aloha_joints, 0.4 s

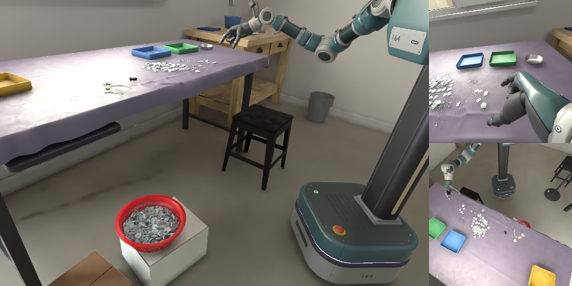R joints 4 52 27 85 53 -58 48, 545 -572 781, 55 38 -74, 56 -83 -1, 57, tips 15 -2 125, 16 95 126, 6 44 74, -10 40 66, -21 39 59. Torso joints 516. Camera 705 762 994, -9 -86 -50, -100 6 8
[0.066, 0.901, 0.473, 1.491, 0.928, -1.015, 0.837, 0.59, 0.015, -0.002, 0.125, 0.016, 0.095, 0.126, 0.006, 0.044, 0.074, -0.010, 0.040, 0.066, -0.021, 0.039, 0.059, 0.516]

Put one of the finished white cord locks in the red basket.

[0.136, 0.915, 0.349, 1.464, 0.881, -1.026, 0.832, 0.33, 0.016, 0.014, 0.109, 0.017, 0.076, 0.108, 0.006, 0.044, 0.074, -0.010, 0.041, 0.066, -0.021, 0.039, 0.059, 0.516]
